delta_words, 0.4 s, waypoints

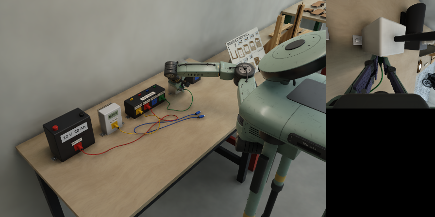R 101 895 1441, 28 78 56, 55 -60 58, 13. Base. Camera 1767, 0 59 81, 100 1 0

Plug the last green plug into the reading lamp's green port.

R near 1 tipaway 0 open 14
